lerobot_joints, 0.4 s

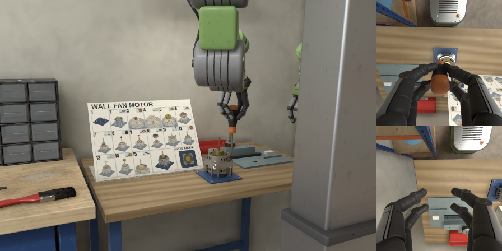R joints 29 -15 86 37 53 -138 -66, 457 -403 206, 0 0 -100, 0 100 0, 48, tips 19 -32 146, 18 32 147, -18 32 147, -18 -32 147. L joints -36 15 54 45 117 151 62, 491 -104 235, 0 0 -100, 2 100 0, 8, tips 19 13 146, 18 -11 146, -18 -11 146, -18 12 146. Torso joints 847. Base. Camera -519 538 423, 89 -41 -19, -42 -91 1
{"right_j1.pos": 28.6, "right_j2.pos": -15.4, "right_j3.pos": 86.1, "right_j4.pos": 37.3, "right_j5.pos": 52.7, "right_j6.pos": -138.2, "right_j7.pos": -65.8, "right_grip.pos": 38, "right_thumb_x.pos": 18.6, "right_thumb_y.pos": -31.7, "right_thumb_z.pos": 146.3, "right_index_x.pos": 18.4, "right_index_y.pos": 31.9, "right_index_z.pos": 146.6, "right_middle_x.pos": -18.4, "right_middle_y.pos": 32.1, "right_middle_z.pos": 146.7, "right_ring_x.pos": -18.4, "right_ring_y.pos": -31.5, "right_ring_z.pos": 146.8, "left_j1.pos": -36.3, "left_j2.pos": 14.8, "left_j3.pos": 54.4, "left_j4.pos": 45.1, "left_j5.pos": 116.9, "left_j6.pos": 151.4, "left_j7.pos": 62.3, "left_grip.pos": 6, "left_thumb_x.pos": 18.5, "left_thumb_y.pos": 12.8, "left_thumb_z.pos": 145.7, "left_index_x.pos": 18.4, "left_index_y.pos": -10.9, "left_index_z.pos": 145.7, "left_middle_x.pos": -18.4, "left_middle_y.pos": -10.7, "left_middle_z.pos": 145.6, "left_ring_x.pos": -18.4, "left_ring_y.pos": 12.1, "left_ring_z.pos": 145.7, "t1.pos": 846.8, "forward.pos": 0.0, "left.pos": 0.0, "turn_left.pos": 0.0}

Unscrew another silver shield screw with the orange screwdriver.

{"right_j1.pos": 28.6, "right_j2.pos": -15.3, "right_j3.pos": 86.3, "right_j4.pos": 37.1, "right_j5.pos": 52.9, "right_j6.pos": -138.4, "right_j7.pos": -65.7, "right_grip.pos": 38, "right_thumb_x.pos": 18.6, "right_thumb_y.pos": -31.6, "right_thumb_z.pos": 146.2, "right_index_x.pos": 18.4, "right_index_y.pos": 32.0, "right_index_z.pos": 147.3, "right_middle_x.pos": -18.4, "right_middle_y.pos": 31.4, "right_middle_z.pos": 146.6, "right_ring_x.pos": -18.4, "right_ring_y.pos": -31.6, "right_ring_z.pos": 146.8, "left_j1.pos": -36.7, "left_j2.pos": 16.0, "left_j3.pos": 52.4, "left_j4.pos": 46.1, "left_j5.pos": 116.0, "left_j6.pos": 152.3, "left_j7.pos": 113.8, "left_grip.pos": 0, "left_thumb_x.pos": 17.5, "left_thumb_y.pos": 2.7, "left_thumb_z.pos": 141.7, "left_index_x.pos": 20.4, "left_index_y.pos": 7.1, "left_index_z.pos": 137.7, "left_middle_x.pos": -16.4, "left_middle_y.pos": 6.3, "left_middle_z.pos": 138.6, "left_ring_x.pos": -16.4, "left_ring_y.pos": -8.9, "left_ring_z.pos": 135.7, "t1.pos": 845.3, "forward.pos": -0.1, "left.pos": 0.0, "turn_left.pos": 0.0}
